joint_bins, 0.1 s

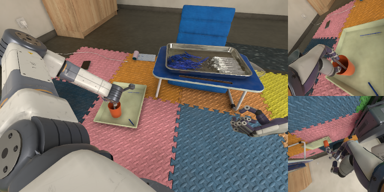R joints 51 23 -41 77 -71 85 -19, 571 4 322, 18 98 0, -70 12 -71, 11, tips 17 28 107, 17 66 108, 6 43 74, -10 40 66, -22 39 60. L joints -57 101 12 114 33 -69 135, 380 544 130, 4 6 -100, -27 -96 -7, 20, tips 15 -29 124, 23 -64 125, 6 -65 126, -10 -40 66, -21 -39 59. Torso joints 22. Base. Head 42 46. Camera 110 54 735, 51 47 -72, 67 -74 0

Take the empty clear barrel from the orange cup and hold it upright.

128 128 128 128 128 128 128 30 128 128 128 128 128 128 128 128 128 128 128 128 128 128 128 128 128 128 128 128 128 128 28 128 126 128 128 130 128 128 130 128 128 128 128 128 128 128 128 128 128 128 128 128
